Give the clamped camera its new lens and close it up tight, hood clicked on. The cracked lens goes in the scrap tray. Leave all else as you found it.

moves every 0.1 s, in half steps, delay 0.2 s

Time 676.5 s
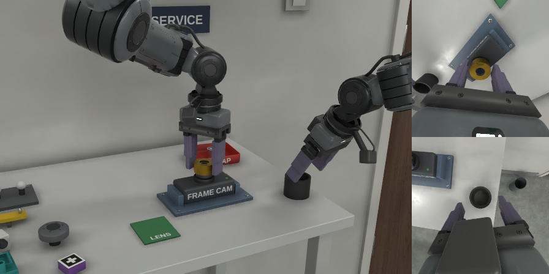C519 R553605494465587536572500570080e627514416 L500604490500600500405501530053e469521418

L499498501501392501500
L500500500500392500500
L501500501500392500500
L500500500501390501500
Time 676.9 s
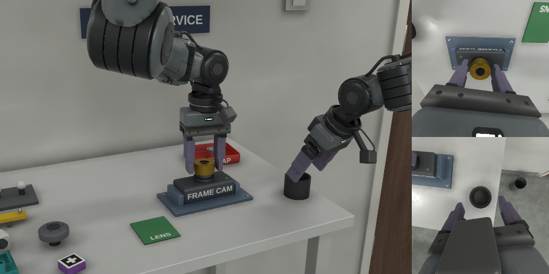C519 R553605494465587536572500570080e627514416 L500604490500600499414500449053e478525409

L500500500501390501500
L500500500501392501500
L499500501500392500500
L501498501500392500500
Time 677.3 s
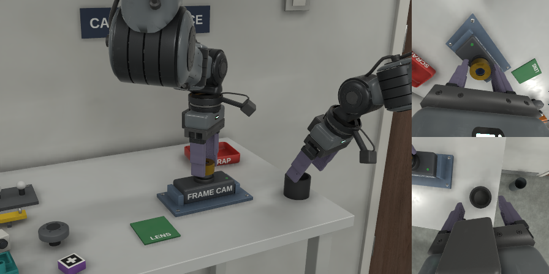C519 R553605494465587536572500570080e627514416 L500604490500600500480500402053e485526404

L501498501501392501500
L500500500500392503500e517500500
L497500500499392501500
L499500501500394500500
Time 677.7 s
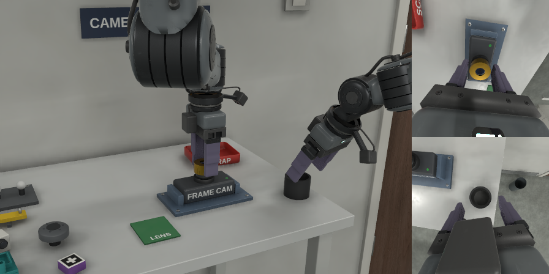C519 R553605494465587536572500570080e627514416 L500604490500600500559500420053e491526403

L503500500500428500500
hold
L497500500501496501500
L497500500501500501460
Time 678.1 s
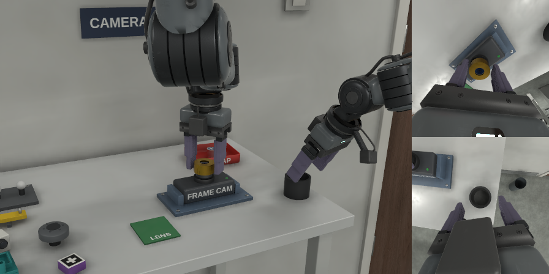C519 R553605494465587536572500570080e627514416 L500604490501600500592499461053e495526404

L500500500500500500460
L500500500500502500460
hold
L500500500500500500460
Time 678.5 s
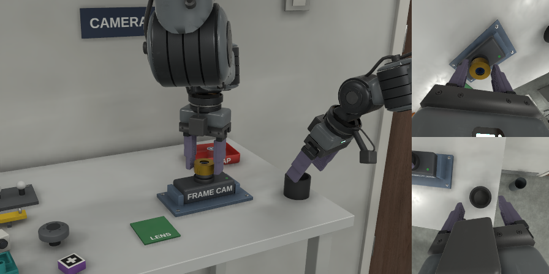C519 R553605494465587536572500570080e627514416 L500603490500600500592500461052e495526404

L500500500500500500490
L500500500500504500490
L500500500500538500490
L500500500500580500500
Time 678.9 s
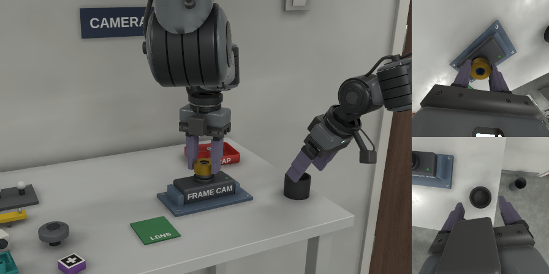C519 R553605494465587536572500570080e627514416 L499603490500600500592500460042e495526404

L500500500500604500500
L500500500500610500500e465502498
L500502500500610500500
L500502500500612500500
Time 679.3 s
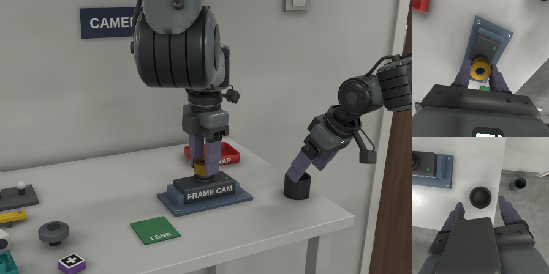C519 R553605494465587536572500570080e627514416 L500604490501600500544500410042e489526403

L500502500501612501500
L500502500501612501500
L500502500501610501500
L500502500501610501500
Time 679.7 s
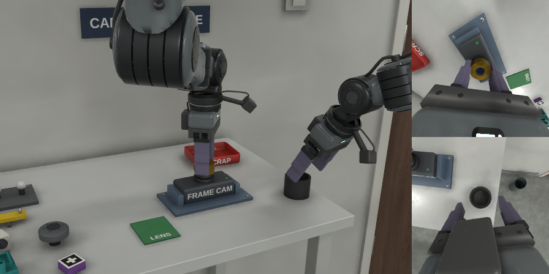C519 R553605494465587536572500570080e627514416 L500604490501600500462500408042e483526405

L501502501500612500500e463490531
L501502501500610500500
L501502501500610500500
L501502501500612500500
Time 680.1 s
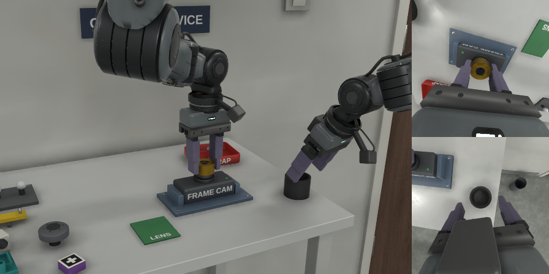C519 R553605494465587536572500570080e627514416 L499604490500600500406500466042e476524411

L501502501501612499500
L501502501501610499500
L501502501501610499500
L501502501500610500500
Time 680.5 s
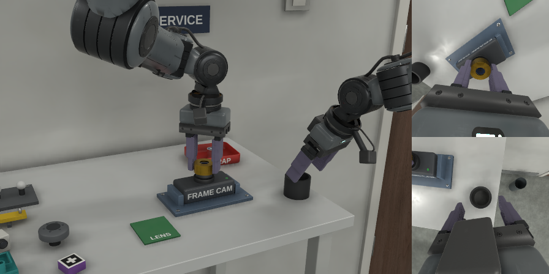C519 R553605494465587536572500570080e627514416 L499604490500600500412500547042e468520419

L501502501500610500500
L501502501501612499500
L501502501500612500500
L501502501500610500500
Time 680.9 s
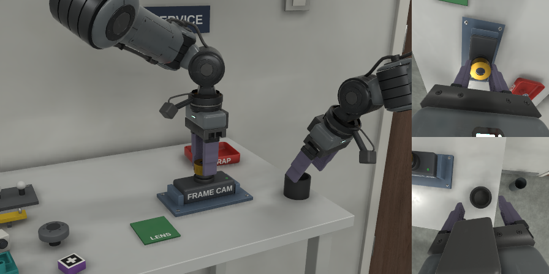C519 R553605494465587536572500570080e627514416 L499604490500600500476500597042e460514428

L501502501500610500500
L501502501500610500500
L501502501500610500500
L501502499500610500500
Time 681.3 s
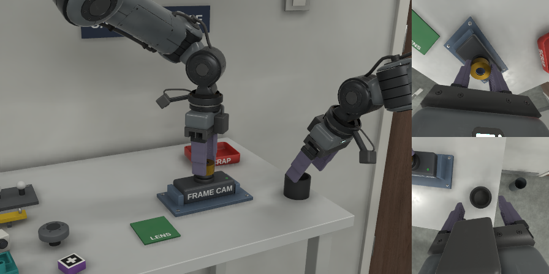C519 R553605494465587536572500570080e627514416 L499604490500600500557500582042e455507436

L501502499500610500500
L501502499500610500500
L500502500500610500500
L500502500500610500500
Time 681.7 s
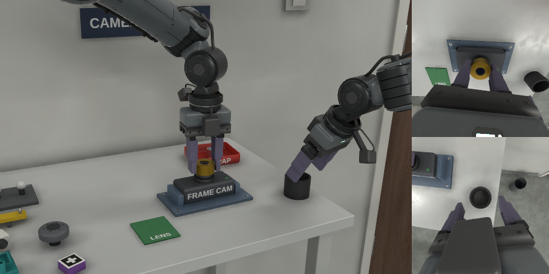C519 R553605494465587536572500570080e627514416 L499604491500600500599500513042e452500443

L500502500500610500500
L500502500500606500511
L500502500500572500500
L500502500500528500500
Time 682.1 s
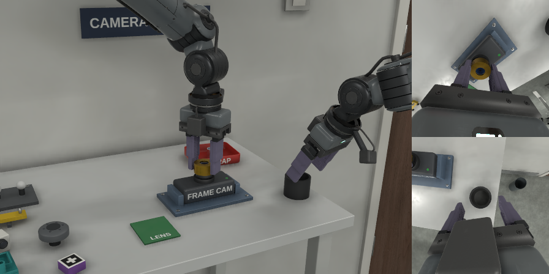C519 R553605494465587536572500570080e627514416 L499604491500600500577500436042e452493450

hold
hold
hold
hold
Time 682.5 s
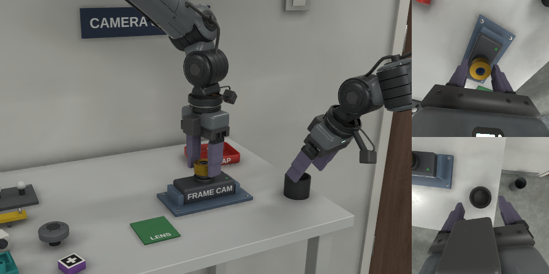C519 R553605494465587536572500570080e627514416 L499604490500600500568500427053e452492451

L500500500500500500500
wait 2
R494512506 L501500501500454500500
R490526513 L501500501500406500500
R487534515 L499500499500390500500
R486534514 L499500499500392500500
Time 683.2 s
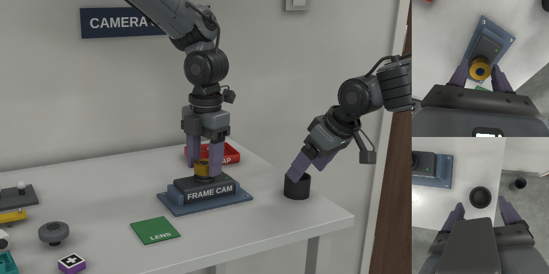C519 R552607495465587536572500570080e625515418 L500604491500600500584500445053e452495449

R487532513 L500500500500392500500
R489528511 L501500499500390500500
R494516506 L500502500500390500500
R499504501500502500460 L500502500500390500500
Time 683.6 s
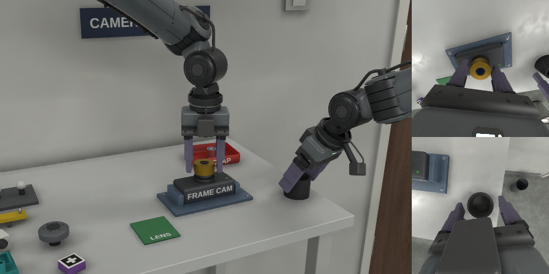C519 R549613497465587536572500570080e621518422 L499604491500600500599500515053e452501443

R500500500500502500460 L500500500500390500500
R500500500500500500460 L500500500500390500500
L500500500499392501500
L501500499500392500500
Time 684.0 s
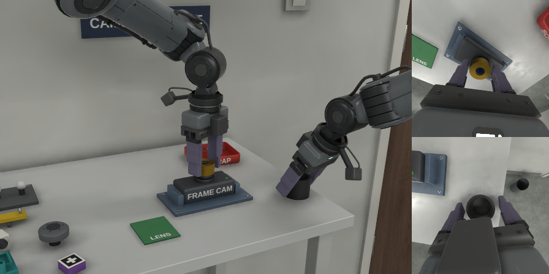C519 R549615498466587536572500569080e620519423 L500604491501600500555500584053e455507436

L501500501500390500500
L500502500500390500500
L501500501500390500500
R500500500500500500460 L501500499500390500500
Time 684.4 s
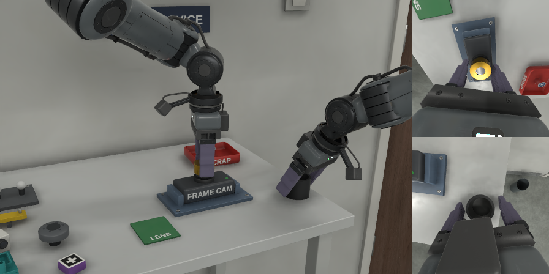C519 R549615498465587536572500569080e620519423 L499604491501600500465500593053e461515426

R500500500500500500460 L500500500499392501500
R500500500500500500490 L500500500500392503500
R501500501500500500490 L501500501501392501500
R500500500500500500490 L500500500500390500500
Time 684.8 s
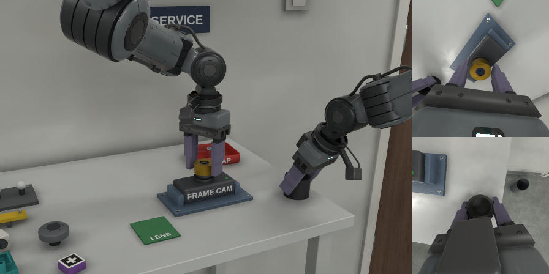C519 R549615498465587536572500569054e620519423 L500604491500600499407500536053e470521418

L500500500500390500500
L500500500501392501500
L500500500501392501500
L500500500501392501500
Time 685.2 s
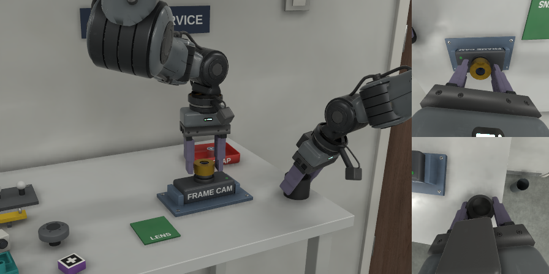C519 R549615498465587536572500569054e620519423 L500604490500600499411500454053e479525409

L501500501501392501500
L500500503501392501500
L499500501500392500500e520502492
L500500500500392500500
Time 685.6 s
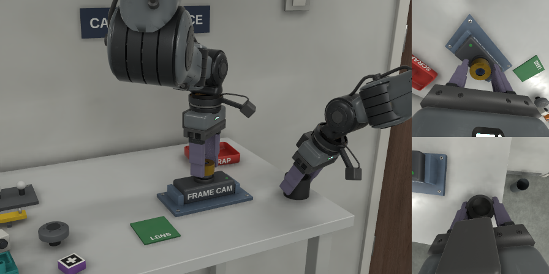C519 R549615498465587536572500569054e620519423 L500604491500600500474500403053e485526405

L499500501501392501500
L501500499501392501500
L501500499500392500500
L500500500500398500500
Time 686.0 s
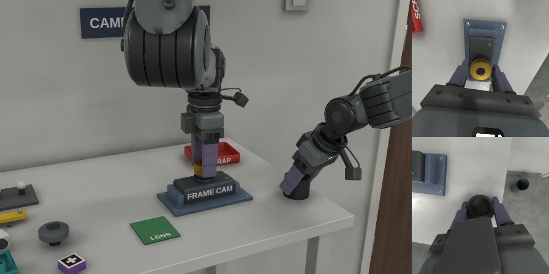C519 R549615498465587536572500569054e620519423 L500604491500600500554500416053e491526403

L500500500499438501500
L500500500499480501500
hold
L499500501501500501460
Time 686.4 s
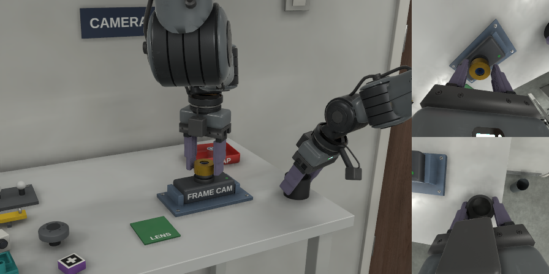C519 R549615498465587536572500569054e620519423 L500604490500600500592499461053e495525405

L500500500501500501460
L500500500500502500460
hold
L500500500500500500460
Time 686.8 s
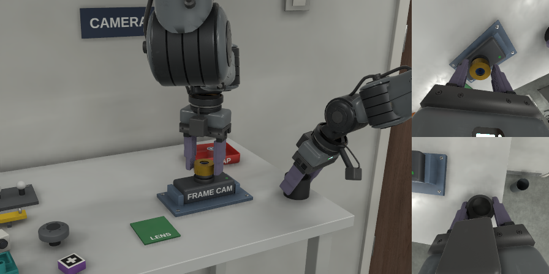C519 R549615498465587536572500569054e620519423 L500604490500600500592500461053e495525405

L500500500500500500490
L500500500500508500490
L500500500500546500490
L500500500500588500500
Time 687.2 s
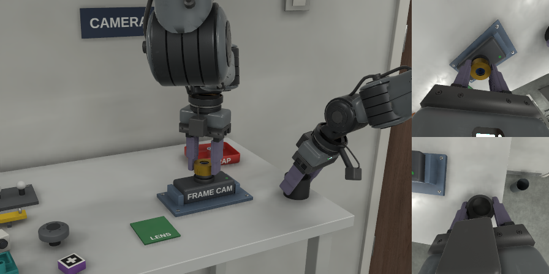C519 R549615498465587536572500569054e620519423 L499604491500600500592500460042e495526405

L500500500500606500500e466502494
L500500500500610500500
L500500500500612500500
L500500500500612500500
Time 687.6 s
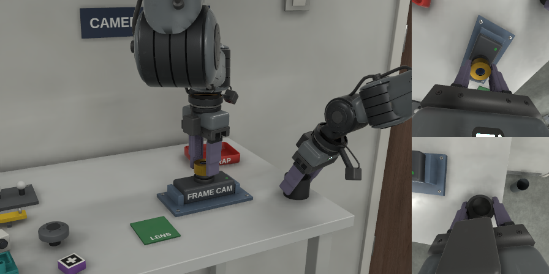C519 R549615498465587536572500569054e620519423 L500604490500600500549500413042e489526404

L500500500500610500500
L500500500500610500500
L500500500500610500500e466496522
L500500500500610500500
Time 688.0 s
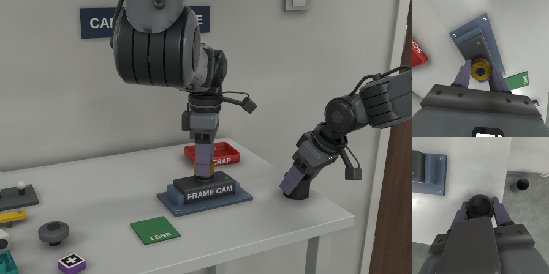C519 R549615498465587536572500569054e620519423 L500604490500600500478500403042e484526405

L501500501500610500500
L501500501500610500500
L501500501500610500500
L501500501500610500500
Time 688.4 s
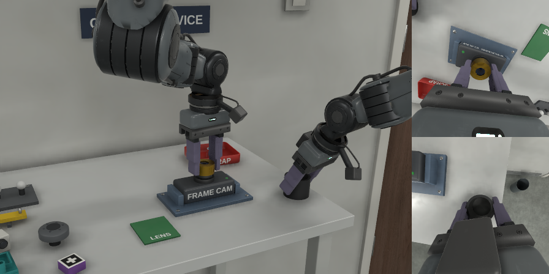C519 R548615498465587536572500569054e620519423 L499604490500600500408500461042e476524412

L501500501500608500500e454478545
L501500501500608500500
L501500501500610500500
L501500501500610500500
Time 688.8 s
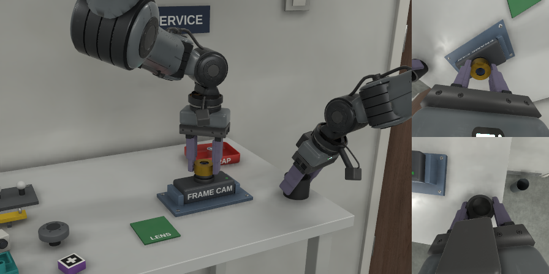C519 R548615498465587536572500569054e620519423 L499604490500600500409500542042e466519421

L501500501500608500500
L501500501500608500500
L501500501500610500500
L503500500500610500500
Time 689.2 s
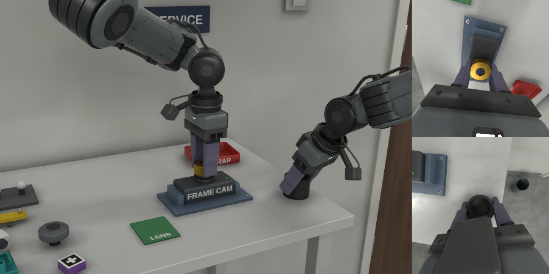C519 R548615498465587536572500569054e620519423 L499604490500600500470500596042e459513430

L503500500500610500500
L503500500500606500500
L503500500500596500500
L501500499500582500500
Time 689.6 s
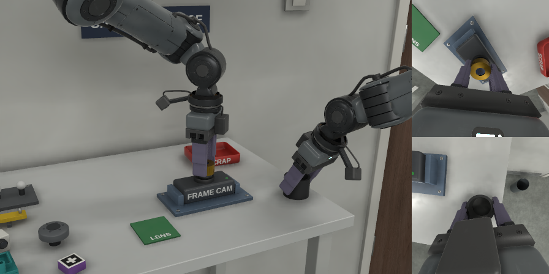C519 R548615498465587536572500569054e620519423 L499604491500600500551500586042e455507437

L501500499500564500500
L501500499500548500500
L501500499500534500500
L501500499500526500500
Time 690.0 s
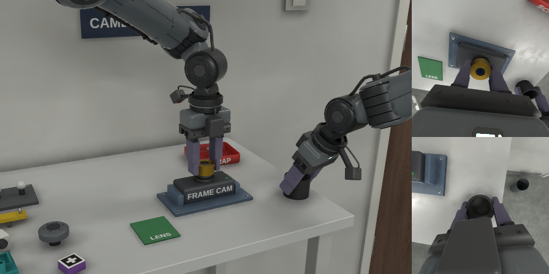C519 R549615498465587536572500569054e620519423 L499604491500600500587500549042e453503441

hold
L500500503500508500500
hold
hold
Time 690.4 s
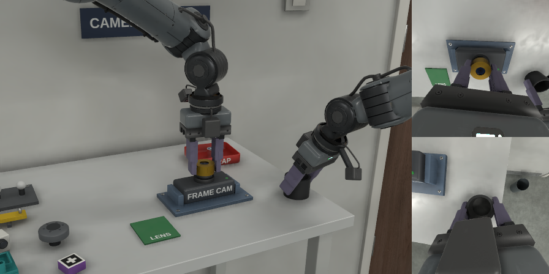C519 R549615498465587536572500569054e620519423 L500604490500600500595500532042e453502442

hold
L501500501500502500520
hold
hold
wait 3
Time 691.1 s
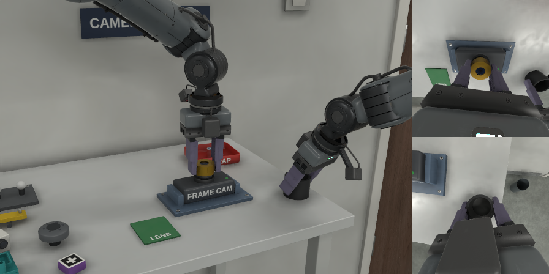C519 R549615498465587536572500569054e620519423 L500604490500600500595500532052e453502442

L499490499
L499472499
L490454496501498501500
L476438490506492503500
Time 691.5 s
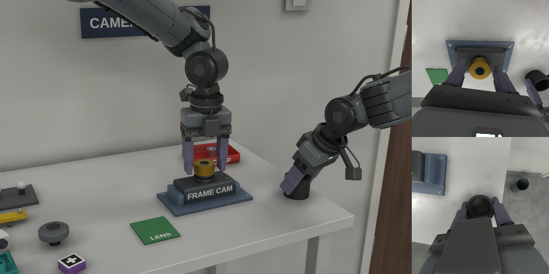C519 R549615498465587536572500569054e620519423 L500602490500600500595500531062e452501442

R500490500 L456442478510482504500
R500472500 L435464466513474507500
R499450499 L427480457516472507500
R497426497 L424484457517470506500
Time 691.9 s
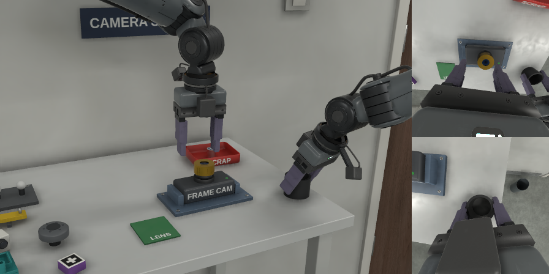C519 R549614498465587536572500569054e621518422 L493591487497600506592500540062e439498435

R480414497500496500500 L423482458517470506500
R458416494500490500500 L424482457517470506500
R434434492500486500500 L423482458518470504500
R414460489500482500500 L423484458520470503500
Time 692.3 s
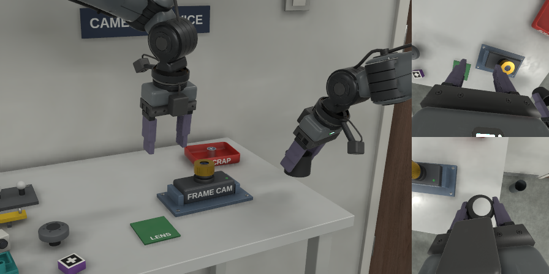C519 R546597498465587535571500571054e624516418 L476587478490598517581498559062e425495418

R400482489500478500500 L423482458521470504500
R397494486500476500500 L424480460521472502500
R397498486500478500500 L428482458521474502500
R398500485500478500500 L427482460521474502500
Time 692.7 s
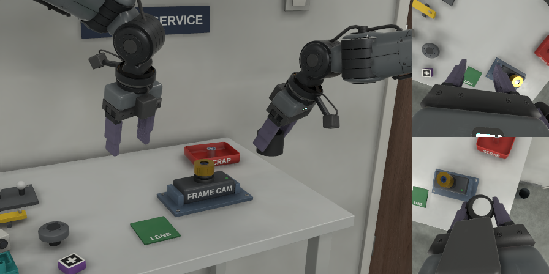C519 R529590495461587530561500579054e618520423 L461583470483595527567491574062e417489403

R404502488500478500500 L438484466520476500500
R412504488500480500500 L454488476514482500500
R435512491500486500500 L473494487508490500500
R466522497500492500500 L490498496
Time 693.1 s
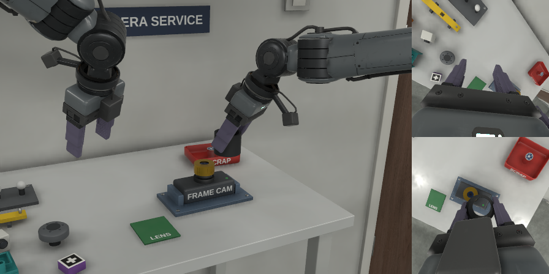C519 R507590493456587523547500588054e606525432 L446579461476590537552480583062e410479386

R490522499
R499512499 L501500501
hold
hold
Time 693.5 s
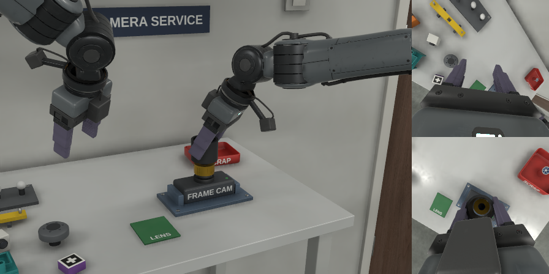C519 R498594491455587520540500591054e599526436 L442578459474588539548477585062e409476382

hold
R503512500
R503524500
R501530501
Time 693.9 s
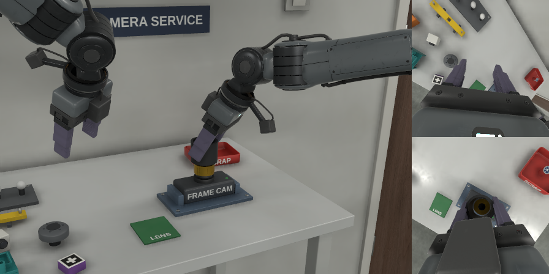C519 R498594491455587520540500591054e599526436 L442578459474588539548477585062e409476382

R500532500
R500532500
R500530500
R501524499e492498497
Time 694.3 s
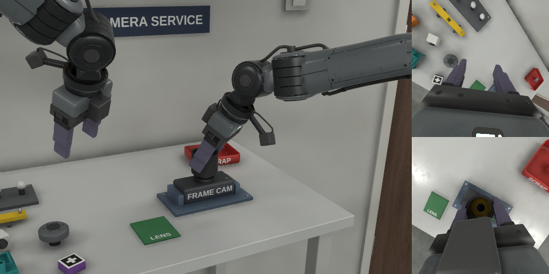C519 R498602491455587520541500591054e597526437 L442578459474588539548477585062e409476382

R501520499
R504522499500500500500 L500500500
R504528499
hold
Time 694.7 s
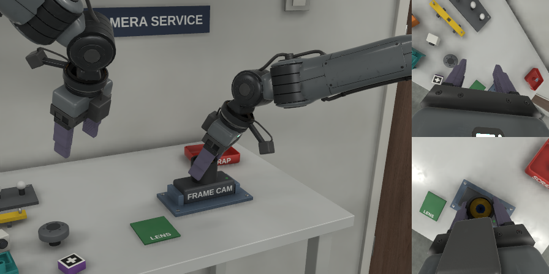C519 R498604491454587520540500591054e596526437 L442578459474588539548477585062e409476382

hold
R503520500
R503512500
R503502500
R503496500
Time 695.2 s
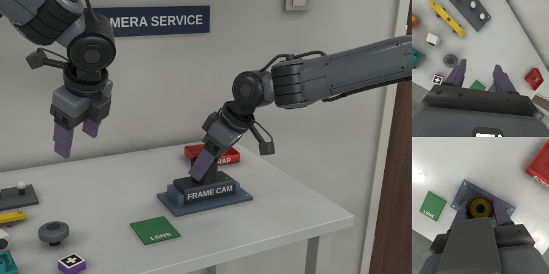C519 R498605491454586520540500591054e596526436 L442578459474588539548477585062e409476382

R501494501
hold
hold
hold
hold
